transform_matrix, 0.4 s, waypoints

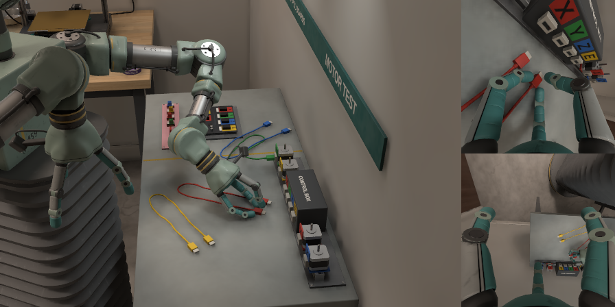R 379 -245 297, 0 0 -100, 0 100 0, 142, tips 0 -82 147, 71 41 147, -71 41 147. L 576 155 17, 77 -2 -64, 64 -1 77, 24, tips 0 21 147, 18 -7 146, -18 -7 145. Base. Camera 925 -912 914, -30 78 -55, 93 36 -1
right matrix: -1.000 0.001 -0.001 0.379 0.001 1.000 0.002 -0.245 0.001 0.002 -1.000 0.297; gripper: 0.142; thumb: 0.000 -0.082 0.147; index: 0.071 0.041 0.147; middle: -0.071 0.041 0.147
left matrix: 0.024 0.637 0.770 0.576 1.000 -0.013 -0.021 0.155 -0.003 0.771 -0.637 0.017; gripper: 0.024; thumb: 0.000 0.021 0.147; index: 0.018 -0.007 0.146; middle: -0.018 -0.007 0.145
base: 0.000 0.000 0.000

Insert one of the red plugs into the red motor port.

right matrix: -1.000 0.000 -0.002 0.381 0.000 1.000 0.001 -0.244 0.002 0.001 -1.000 0.296
left matrix: 0.015 0.645 0.764 0.576 1.000 -0.008 -0.013 0.156 -0.003 0.764 -0.645 0.013; gripper: 0.017; thumb: 0.000 0.016 0.147; index: 0.014 -0.009 0.146; middle: -0.013 -0.008 0.147
